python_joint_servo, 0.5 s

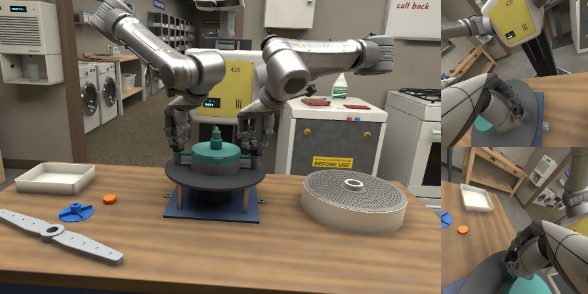R joints 110 36 -111 76 -50 104 10, 551 -99 977, -1 1 -100, -78 -63 0, 19, tips 16 32 134, 26 67 135, 6 66 135, -11 44 68. L joints 92 54 -76 98 138 -83 -81, 551 110 976, 0 1 -100, 78 62 0, 18, tips 15 -32 134, 26 -66 136, 7 -67 135, -10 -44 69. Torso joints 631. Base. Camera 1382 57 1245, -95 -5 -31, -6 100 4
right.servo_j([1.918, 0.624, -1.938, 1.329, -0.868, 1.814, 0.171])
right.gripper.move(0.019)
right.move_thumb(0.016, 0.032, 0.134)
right.move_index(0.026, 0.067, 0.135)
right.move_middle(0.006, 0.066, 0.135)
right.move_ring(-0.011, 0.044, 0.068)
left.servo_j([1.612, 0.934, -1.334, 1.709, 2.409, -1.441, -1.407])
left.gripper.move(0.018)
left.move_thumb(0.015, -0.032, 0.134)
left.move_index(0.026, -0.066, 0.136)
left.move_middle(0.007, -0.067, 0.135)
left.move_ring(-0.010, -0.044, 0.069)
torso.move(0.631)
base.move(0.000, 0.000, 0.000)

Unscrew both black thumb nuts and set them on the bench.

right.servo_j([2.016, 0.641, -1.875, 1.617, -1.338, 1.713, -0.479])
right.gripper.move(0.003)
right.move_thumb(0.017, 0.052, 0.128)
right.move_index(0.024, 0.054, 0.131)
right.move_middle(0.006, 0.057, 0.131)
right.move_ring(-0.011, 0.044, 0.063)
left.servo_j([1.769, 1.191, -1.629, 2.117, 2.064, -0.694, -0.389])
left.gripper.move(0.003)
left.move_thumb(0.017, -0.053, 0.127)
left.move_index(0.024, -0.054, 0.131)
left.move_middle(0.006, -0.058, 0.131)
left.move_ring(-0.010, -0.044, 0.063)
torso.move(0.632)
